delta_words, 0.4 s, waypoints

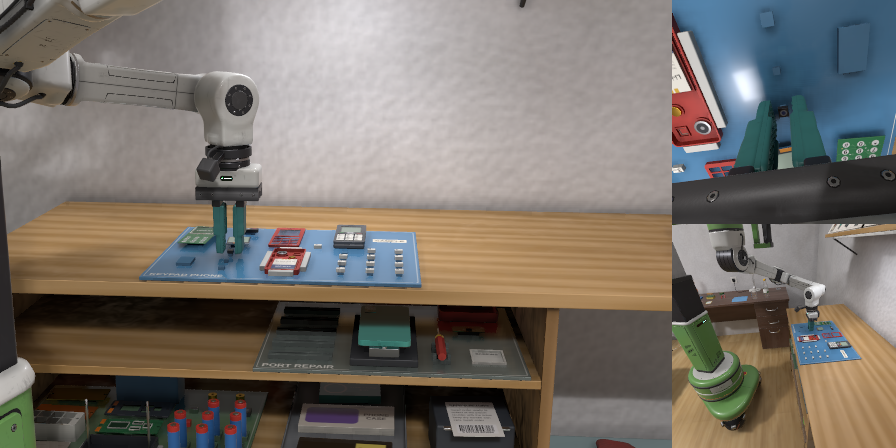R -160 341 1277, 0 100 0, -100 0 3, 17. Base. Camera 366, 0 23 97, 100 -1 0

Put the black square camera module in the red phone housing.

R right 0 close 2 B500500500
